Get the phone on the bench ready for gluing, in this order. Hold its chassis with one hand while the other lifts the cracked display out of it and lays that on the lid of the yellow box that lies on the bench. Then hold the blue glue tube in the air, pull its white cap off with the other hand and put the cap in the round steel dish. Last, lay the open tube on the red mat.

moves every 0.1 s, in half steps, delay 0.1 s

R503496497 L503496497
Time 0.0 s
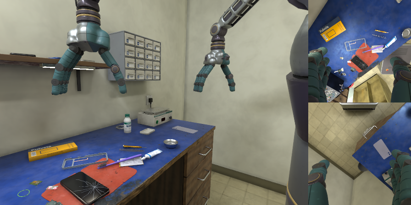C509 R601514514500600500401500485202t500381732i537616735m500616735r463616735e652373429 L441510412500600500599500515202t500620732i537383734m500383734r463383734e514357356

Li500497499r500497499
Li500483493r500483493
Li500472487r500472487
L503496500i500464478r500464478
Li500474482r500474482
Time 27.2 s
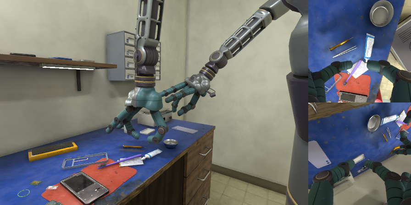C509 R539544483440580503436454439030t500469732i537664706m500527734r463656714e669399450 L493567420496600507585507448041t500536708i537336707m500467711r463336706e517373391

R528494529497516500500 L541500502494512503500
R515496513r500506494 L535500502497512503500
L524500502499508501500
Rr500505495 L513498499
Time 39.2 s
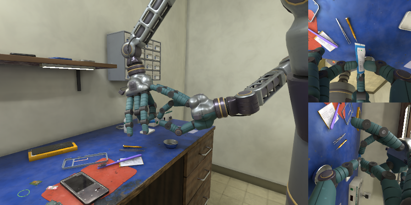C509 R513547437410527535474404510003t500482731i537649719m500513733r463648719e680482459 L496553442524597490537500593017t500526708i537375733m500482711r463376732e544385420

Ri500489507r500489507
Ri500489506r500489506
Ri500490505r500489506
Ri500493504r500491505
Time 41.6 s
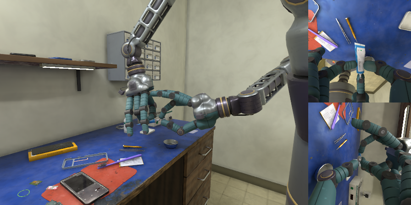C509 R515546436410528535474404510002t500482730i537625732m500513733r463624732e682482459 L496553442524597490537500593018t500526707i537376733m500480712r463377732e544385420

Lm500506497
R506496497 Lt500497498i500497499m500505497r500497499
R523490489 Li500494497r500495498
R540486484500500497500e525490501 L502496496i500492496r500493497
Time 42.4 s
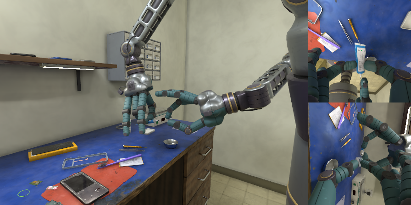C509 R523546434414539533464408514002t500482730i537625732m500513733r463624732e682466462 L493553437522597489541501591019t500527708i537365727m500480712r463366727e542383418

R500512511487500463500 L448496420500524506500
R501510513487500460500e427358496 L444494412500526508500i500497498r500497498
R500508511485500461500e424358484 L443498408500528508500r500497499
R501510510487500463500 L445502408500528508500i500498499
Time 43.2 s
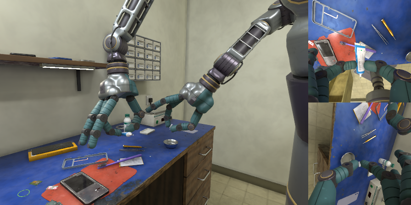C509 R523555439446582521424442530002t500482730i537625732m500513733r463624732e649413452 L470556400506599486576504565019t500527708i537359724m500480712r463360724e526377403

R501506513489502471500e425444453 L489522442501524507500
R503508511489502471500e437480469 L494524448501524507500
R500510508489500471500e454514489 L497526450503522506500
R500512506489500471500e463538502 L498526452504522507500
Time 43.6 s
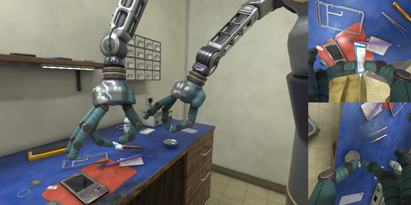C509 R523557442464592514414462534002t500482730i537624732m500513733r463624732e638406446 L467562388499599488587507549019t500527708i537359724m500480712r463359723e518376395

R501512504489500471500 L498528452503522506500
R503512503491500476500 L501524458504520504500
R501510504493500479500 L501518463504516504500
R501508504493500481500 L500508477503510503500
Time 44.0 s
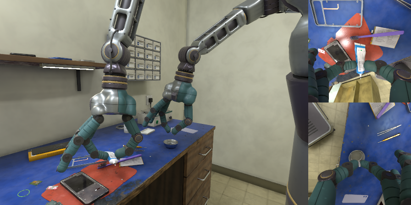C509 R523560443483598506408482536002t500482730i537624732m500513733r463624732e630415446 L466569379493599491593510535019t500527708i537359724m500480712r463359723e508377386

R501506504495502486500 L503500492
R503502503497502491500
R501498499
hold
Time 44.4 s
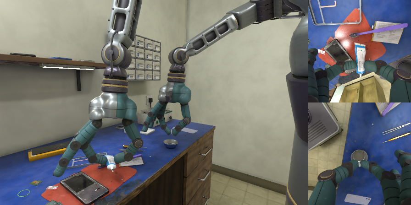C509 R523562444493600502407493537002t500482730i537625732m500513733r463624732e626420446 L466570377492599492594510532019t500527708i537359724m500480712r463359723e507377385

hold
L501496499
R501498499501500501500
hold
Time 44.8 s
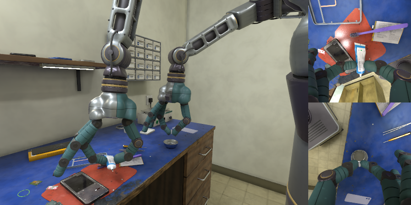C509 R523562444493600503407492537002t500482730i537625732m500513733r463624732e626419446 L466570377492599492594510532019t500527708i537359724m500480712r463359723e507377385

R501496499 L501498499
hold
hold
hold
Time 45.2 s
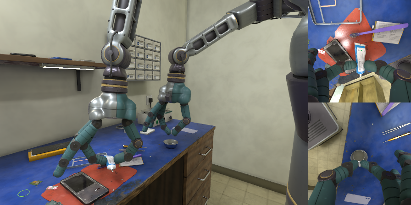C509 R523562444492600503407492537002t500482730i537625732m500513733r463624732e626419446 L466570377492599492594510532019t500527708i537359724m500480712r463359723e507377385

R500516500
R499534501
R500542500
R501536499
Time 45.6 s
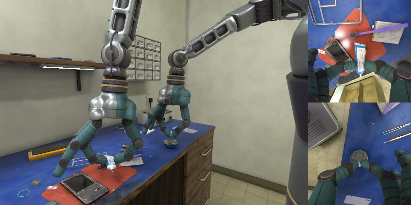C509 R522567445493600503407492537002t500482730i537625732m500513733r463624732e624424446 L466570377492599492594510532019t500527708i537359724m500480712r463359723e507377385

R501526499
R501516499
R503508497
hold
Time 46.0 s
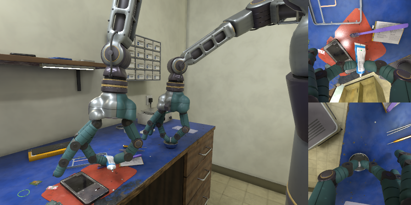C509 R522573444493600503407492537002t500482730i537625732m500513733r463624732e623427446 L466570377492599492594510532019t500527708i537359724m500480712r463359723e507377385

R501496499
hold
hold
hold
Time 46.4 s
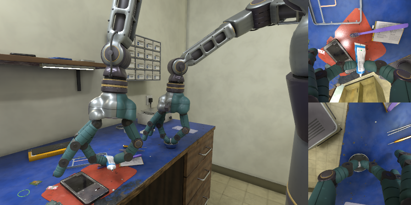C509 R522573444492600503407492537002t500482730i537625732m500513733r463624732e623427446 L466570377492599492594510532019t500527708i537359724m500480712r463359723e507377385

Rt500514494m500478490
Rt500499500m500499500
Rm500501500
Rt500499500m500501499
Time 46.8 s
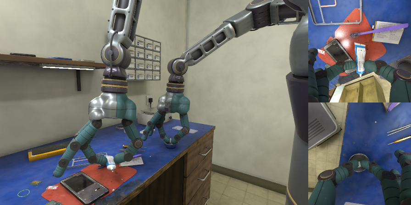C509 R522573444492600503407492537005t500481731i537625732m500515734r463624732e623426446 L466570377492599492594510532019t500527708i537359724m500480712r463359723e507377385

Rt500498500m500501499
Rt500497500i500503499m500502500r500503499
Rm500502500
Rr500502499
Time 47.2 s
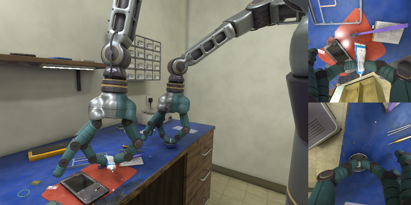C509 R522573444492600503407492537008t500480730i537626732m500516734r463626731e623426446 L466570377492599492594510532019t500527708i537359724m500480712r463359723e507377385

Rt500497500m500502500
hold
hold
Rm500503501
